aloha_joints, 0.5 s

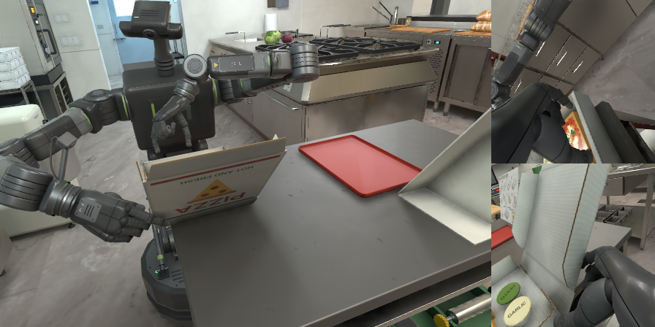R joints 92 43 -69 72 126 -60 6, 618 -128 912, -35 70 -62, 88 47 3, 50, tips 15 2 125, 15 92 125, 6 44 74, -10 40 66, -21 39 59. L joints 124 28 -82 132 89 -60 18, 337 -41 938, 28 1 -96, -3 100 0, 49, tips 15 -3 125, 15 -91 126, 6 -43 74, -10 -41 66, -21 -39 60. Torso joints 145. Base. Camera 1168 -99 1279, -85 28 -46, 34 94 -6
[2.166, 0.489, -1.439, 2.296, 1.554, -1.040, 0.320, 0.51, 0.015, -0.003, 0.125, 0.015, -0.091, 0.126, 0.006, -0.043, 0.074, -0.010, -0.041, 0.066, -0.021, -0.039, 0.060, 1.608, 0.759, -1.202, 1.262, 2.202, -1.051, 0.111, 0.53, 0.015, 0.002, 0.125, 0.015, 0.092, 0.125, 0.006, 0.044, 0.074, -0.010, 0.040, 0.066, -0.021, 0.039, 0.059, 0.145, 0.000, 0.000, 0.000]

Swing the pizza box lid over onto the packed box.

[2.083, 0.490, -1.545, 2.342, 1.366, -0.985, 0.350, 0.53, 0.015, -0.002, 0.125, 0.015, -0.091, 0.126, 0.006, -0.043, 0.074, -0.010, -0.041, 0.066, -0.020, -0.039, 0.060, 1.643, 0.731, -1.205, 1.218, 2.179, -1.071, 0.102, 0.53, 0.015, 0.002, 0.124, 0.015, 0.092, 0.126, 0.006, 0.044, 0.074, -0.010, 0.040, 0.066, -0.021, 0.039, 0.060, 0.145, 0.000, 0.000, 0.000]
